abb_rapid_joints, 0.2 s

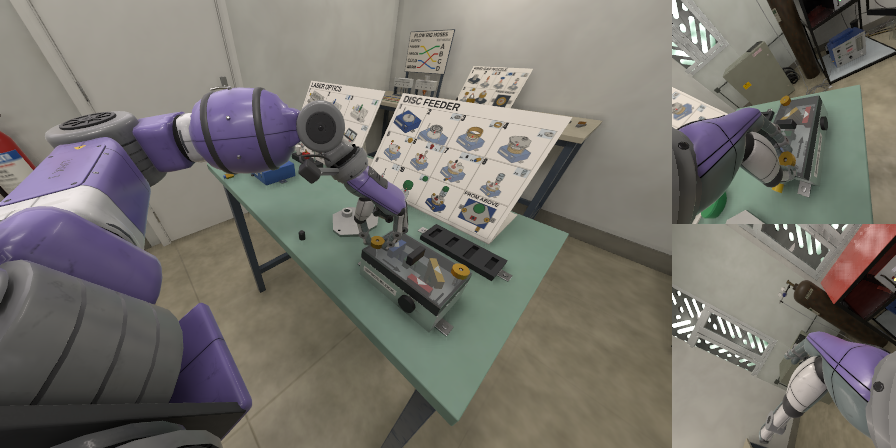R joints 51 118 30 134 -120 74 -5, 454 -298 496, 96 28 5, 28 -95 -11, 96, tips 15 -12 123, 21 106 124, 4 106 125, -13 107 122. L joints 145 85 -106 122 105 -59 -17, 438 261 90, 0 0 -100, -63 78 0, 18, tips 16 -30 124, 24 -63 126, 6 -63 125, -10 -43 55. Torso joints 332. Base. Head 49 37. Camera 169 66 375, 52 60 -61, 76 -65 0
T_ROB_R: MoveAbsJ [51.2,117.9,30.2,133.8,-120.3,74.3,-5.4], vmax, fine, tool0;
T_ROB_R: g_MoveTo 96.0;
T_ROB_R: Set_thumb [15.0,-12.0,123.1];
T_ROB_R: Set_index [21.1,105.6,124.2];
T_ROB_R: Set_middle [4.0,106.3,125.3];
T_ROB_R: Set_ring [-12.5,106.7,121.6];
T_ROB_L: MoveAbsJ [145.4,84.8,-105.9,121.9,104.9,-58.8,-16.7], vmax, fine, tool0;
T_ROB_L: g_MoveTo 17.9;
T_ROB_L: Set_thumb [16.1,-30.1,124.5];
T_ROB_L: Set_index [23.5,-63.1,125.6];
T_ROB_L: Set_middle [6.4,-62.9,125.1];
T_ROB_L: Set_ring [-10.0,-42.7,55.3];
Set_torso [331.6];
Set_base [0.0,0.0,0.0];
Set_head [49.5,37.5];

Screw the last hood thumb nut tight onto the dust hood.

T_ROB_L: MoveAbsJ [141.3,78.5,-103.6,110.7,122.5,-67.6,-50.5], vmax, fine, tool0;
T_ROB_L: g_MoveTo 3.4;
T_ROB_L: Set_thumb [17.0,-47.3,118.9];
T_ROB_L: Set_index [22.0,-53.9,122.7];
T_ROB_L: Set_middle [6.2,-55.4,122.1];
T_ROB_L: Set_ring [-9.9,-42.3,55.5];
Set_base [-0.1,0.2,0.0];
